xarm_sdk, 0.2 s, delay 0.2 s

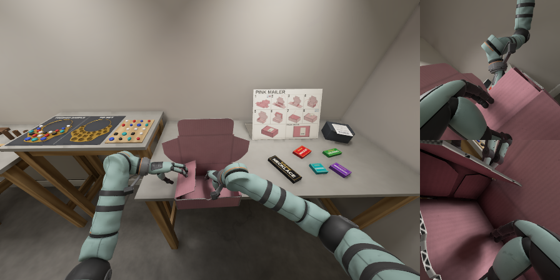R 514 -17 14, -1 10 -99, 89 46 4, 81, tips 13 -8 103, 18 89 104, 3 89 105. L 504 113 93, 9 -50 -86, -16 85 -51, 54, tips 13 -6 104, 18 -72 106, 4 -73 105. Base. Camera 169 -1 544, 78 -2 -62, -2 -100 0
right.set_servo_cartesian([513.9, -17.4, 13.8, 177.9, -5.6, 117.5])
right.set_gripper_position(850)
right.move_thumb(13.0, -7.8, 102.6)
right.move_index(18.0, 89.0, 104.3)
right.move_middle(3.3, 89.2, 105.3)
left.set_servo_cartesian([503.6, 113.3, 92.9, -149.5, -0.2, -169.6])
left.set_gripper_position(571)
left.move_thumb(13.1, -5.7, 104.3)
left.move_index(17.9, -71.6, 106.0)
left.move_middle(4.0, -73.2, 105.2)
base.move(0.0, 0.0, 0.0)

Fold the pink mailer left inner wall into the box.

right.set_servo_cartesian([513.2, -18.7, 4.9, 178.8, -6.0, 117.4])
right.set_gripper_position(731)
right.move_thumb(12.9, -6.3, 103.5)
right.move_index(17.6, 88.4, 104.7)
right.move_middle(3.5, 82.6, 106.6)
left.set_servo_cartesian([505.3, 95.4, 76.8, -162.9, -0.1, -170.6])
left.set_gripper_position(581)
left.move_thumb(13.7, -5.9, 104.3)
left.move_index(17.9, -73.1, 105.0)
left.move_middle(4.0, -73.1, 105.1)
